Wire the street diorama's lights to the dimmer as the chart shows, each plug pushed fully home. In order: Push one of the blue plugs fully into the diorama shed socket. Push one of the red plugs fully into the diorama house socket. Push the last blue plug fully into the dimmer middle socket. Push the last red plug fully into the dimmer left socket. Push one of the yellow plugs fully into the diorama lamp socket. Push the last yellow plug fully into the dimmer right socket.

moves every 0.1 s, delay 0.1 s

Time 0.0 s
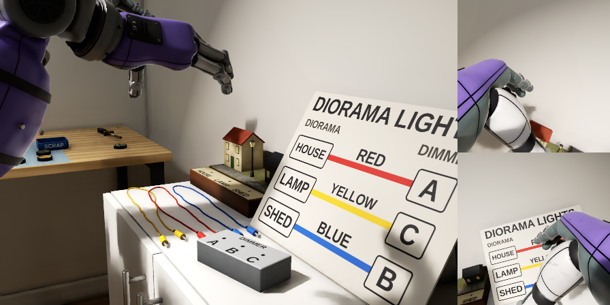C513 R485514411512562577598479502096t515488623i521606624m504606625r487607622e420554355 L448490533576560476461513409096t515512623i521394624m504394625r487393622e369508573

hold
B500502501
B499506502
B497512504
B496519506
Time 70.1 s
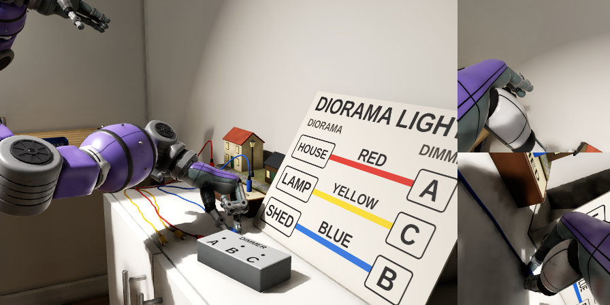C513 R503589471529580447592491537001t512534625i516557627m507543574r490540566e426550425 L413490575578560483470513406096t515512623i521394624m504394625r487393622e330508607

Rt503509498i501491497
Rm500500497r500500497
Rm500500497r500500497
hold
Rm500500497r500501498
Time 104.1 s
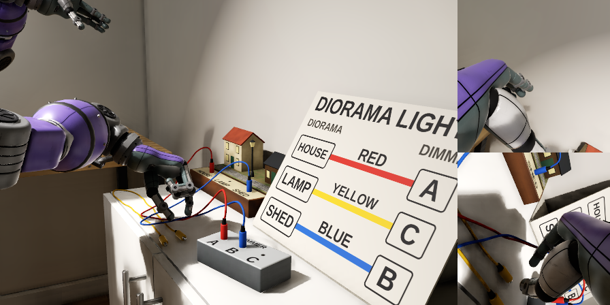C513 R478579467535579451587492549009t516529624i516564626m506543574r491540566e423535405 L414490575578560483470513406096t515512623i521394624m504394625r487393622e330508607

R500511500500499500500
R500521500500498500500
R499523499
R500517499
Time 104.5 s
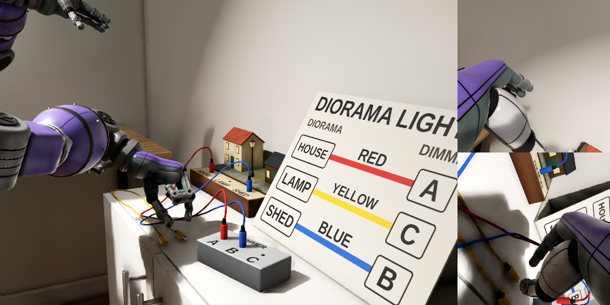C513 R478583467536579451586492550009t516529624i516564626m506543574r491540566e422536405 L414490575578560483470513406096t515512623i521394624m504394625r487393622e330508607

R500512500
R500508501
R500505500
R500504500
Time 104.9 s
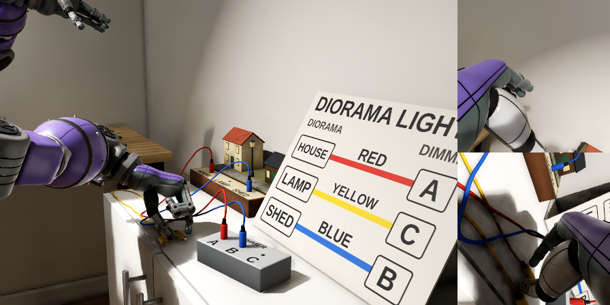C513 R478589467537579452586491551009t514529624i516564626m506543574r491540566e421538405 L413490575578560483470513406096t515512623i521394624m504394625r487393622e330508607

Rt502501501i500497500
Rt502503501i500495500
Rt502504501i500495500
Rt502505500i500494500
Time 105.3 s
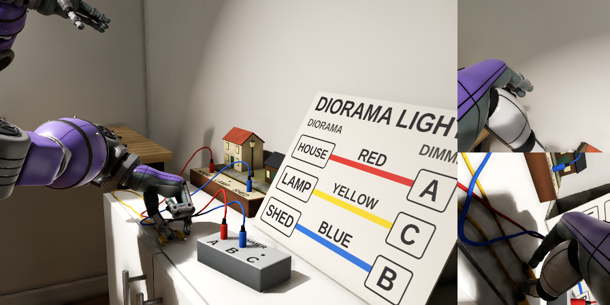C513 R477589467536579451586492551007t512530624i516561626m506543574r491540566e422539406 L413490575578560483470513406096t515512623i521394624m504394625r487393622e330508607

Rt503506500i501494500
Rt503507500i501494500
Rt503504500i501495500
Rt504506498i501494498m500500499r500500499
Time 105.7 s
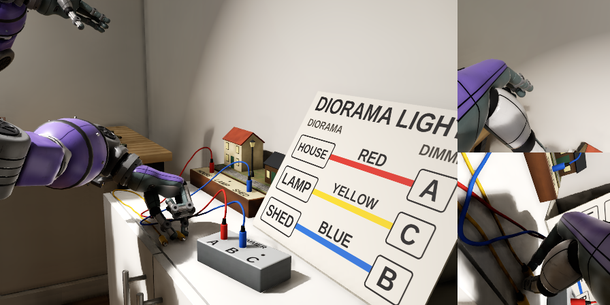C513 R478589467537579451586491551001t512533625i516556627m506543574r491540566e422539405 L413490575578560483470513406096t515512623i521394624m504394625r487393622e330508607

Rt504507498i501493497m500500497r500500497
hold
Rt503507498m500500497r500500497
R500503499m500500497r500500497
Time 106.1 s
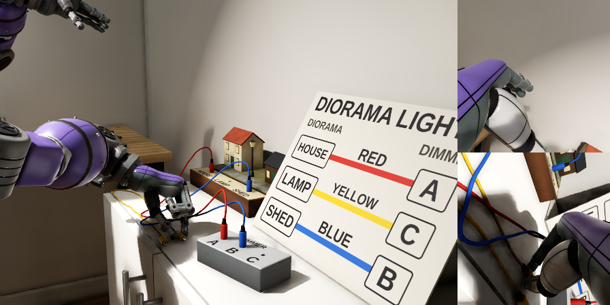C513 R478589467537579451586491551001t512534625i516556626m506543571r491540563e422539405 L413490575578560483470513406096t515512623i521394624m504394625r487393622e330508607

hold
R500502499t503508498i501492497m500500497r499501498
R500497498t504511497i502490496m500500497r499501498
R501491495m500500497r500501497
R504483490501498499500t502510497i501492497m500500497
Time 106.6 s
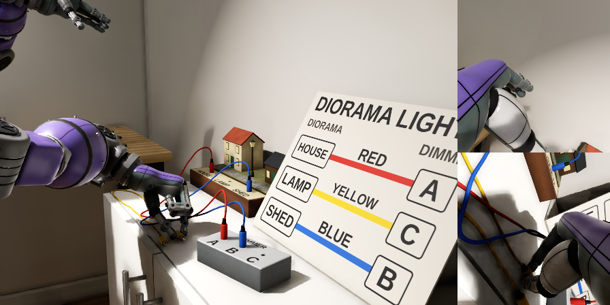C513 R478588466536580451586492551001t513534624i516555625m506544567r490541559e421538405 L414490575578560483470513406096t515512623i521394624m504394625r487393622e330508607

R507479484501495499500t501507498i500495499m500501498r500501498
R510477477501493498500t501506499i500496499m500501500r500501500
R512477470502492498500m500500501r500500501
R513480467502492498500i501494498m500500502r500499502
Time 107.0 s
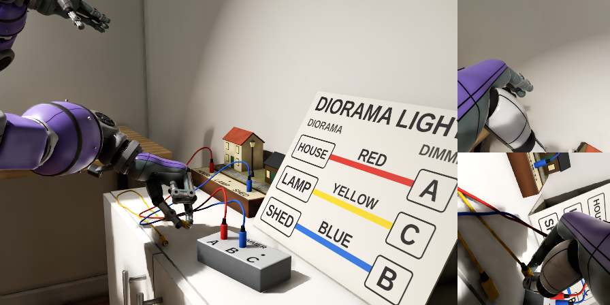C513 R482579459542579455581489557001t513534625i516556626m506545565r490542558e418531398 L414490575578560483470513406096t515512623i521394624m504394625r487393622e330508607

R514485465502492498500
R515490464502491498500t501507498i501493498m500500501r500500501
R514496465502490498500t501506498i501494498
R511505473501493499500t501507498i501493498
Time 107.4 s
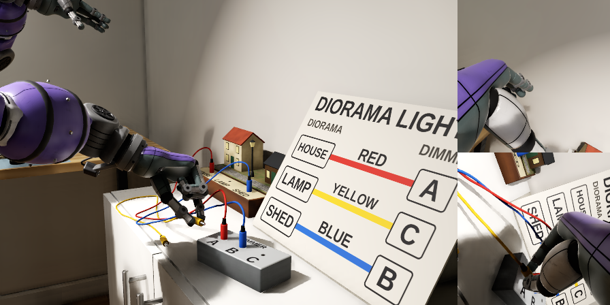C513 R488574444549579463573485567001t513534625i516556626m506544567r490542559e409518386 L414490575578560483470513406096t515512623i521394624m504394625r487393622e330508607

R507511484501496499500t501508497i501492497m500500499r500500499
R503513493t501506498i501495498
R500511498t501504499i501496499m500499500r499500500
R500507500t500502500i500499500m500500501r500500501
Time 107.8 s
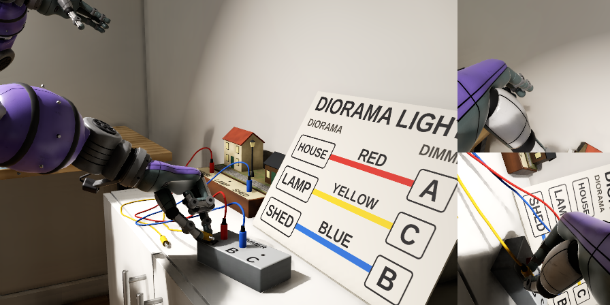C513 R491578439552579467569484570001t513534624i516555626m506544566r490542559e405514383 L414490575578560483470513406096t515512623i521394624m504394625r487393622e330508607

Rt500499500i500501500
Rt500499500
Rt501498500i500502500
Rt501498500i500503500
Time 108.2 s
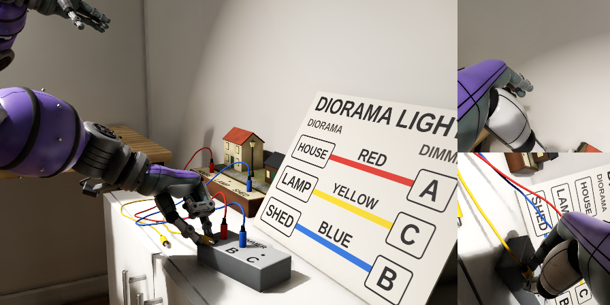C513 R491579439552579467569484570003t512532624i516557626m506544567r490542560e405514383 L413490575578560483470513406096t515512623i521394624m504394625r487393622e330508607

Rt501497500i499503500
Rt501498500i499504500m500500501r500500501
Rt501501500m500499503r500499504
Rm500498504r500499505
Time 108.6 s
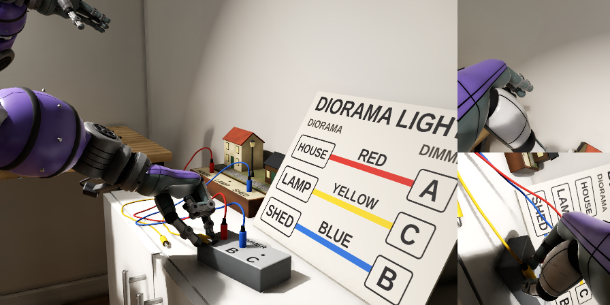C513 R491579439552579467569484570007t513529624i516560626m506544568r490542560e405515384 L414490575578560483470513406096t515512623i521394624m504394625r487393622e330508607

Rt501502500m500499504r500499504
hold
Rt501501500m500500502r500500501
Rm500501502r500500501
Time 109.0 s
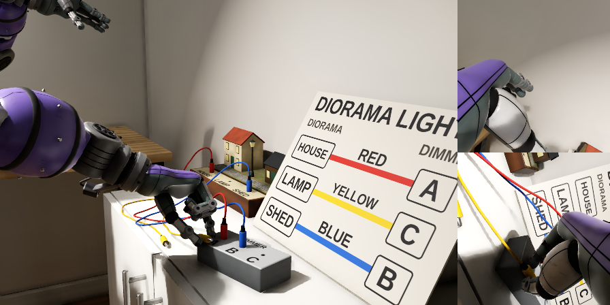C513 R491579439552579467569484570006t514531624i515562626m507543572r490540565e405515384 L414490575578560483470513406096t515512623i521394624m504394625r487393622e330508607

hold
hold
hold
hold
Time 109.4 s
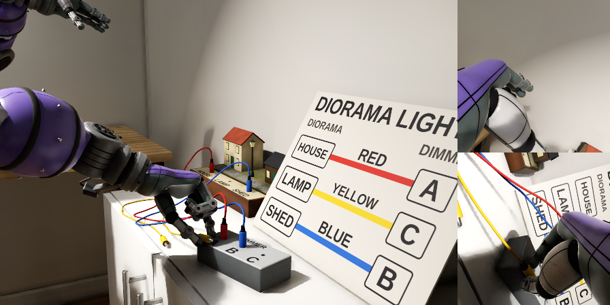C513 R491579439552579467569484570005t515532624i515562626m507544574r490540566e405515384 L414490575578560483470513406096t515512623i521394624m504394625r487393622e330508607

R500500501496506500500
R500501502492512499500t500503500i500496500
R500501503494509499500t501505500i501494500
Rt500505500i501493500
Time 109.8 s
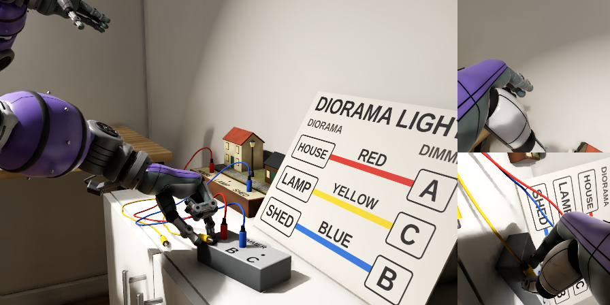C513 R490579439549576457576487564003t515533624i515560626m507544574r490540566e408518385 L413490575578560483470513405096t515512623i521394624m504394625r487393622e330508607

R500499500499501500500t500501500
Rt501505498i501494497m500500499
Rt501510497i502490496m500500497r500500497
Rt501512496i501490496
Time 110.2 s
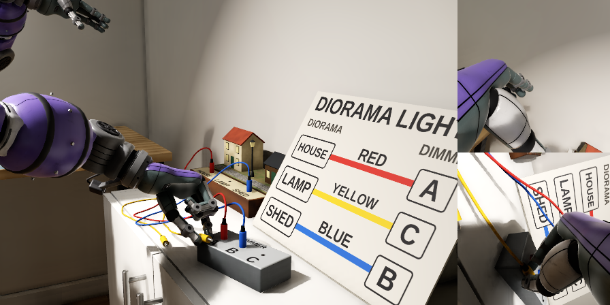C513 R490579439548575455577488563001t515534625i516557626m507544574r490540566e409519386 L414490575578560483470513406096t515512623i521394624m504394625r487393622e330508607

Rm500500497r500500497
Rm500500497r500500497
Ri502489496m500500497
Rm500500497r500500497
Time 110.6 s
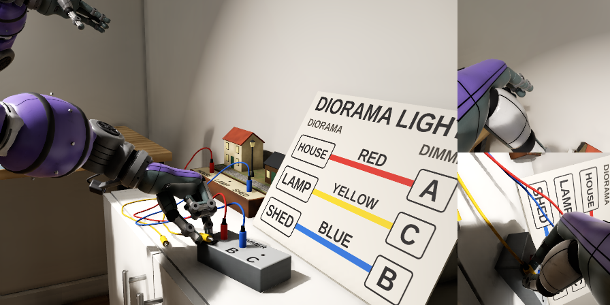C513 R490579439548575455577488563000t515536624i516557626m507544570r490540561e409519386 L414490575578560483470513406096t515512623i521394624m504394625r487393622e330508607

Rt501512496i502487495m500500497r500501497
R500495500t502520493i503481492m500500497
R500488500501500500500t503522491i504479491m500500497r500501498
R501478502505502500500m500500497r500501498
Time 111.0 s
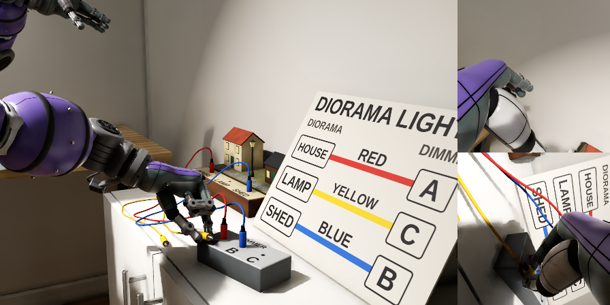C513 R490578439548575455577488563000t515535624i516557625m507544566r490541558e409519386 L414490575578560483470513406096t515512623i521394624m504394625r487393622e330508607

R501471505508505500500
R501466510512508499500t503521492m500501498r500501499
R501465514515509499500
R501468517516510499500
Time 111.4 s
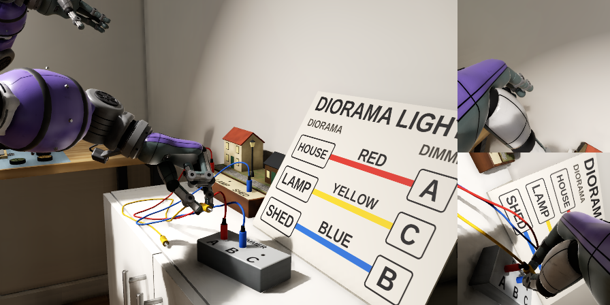C513 R491565442545581462582479554000t515536624i516557625m507545563r490543556e408516385 L414490575578560483470513406096t515512623i521394624m504394625r487393622e330508607

R501470521517510499500
R501474524517510499500
R501478525517510499500e513505510
R501481527516510499500
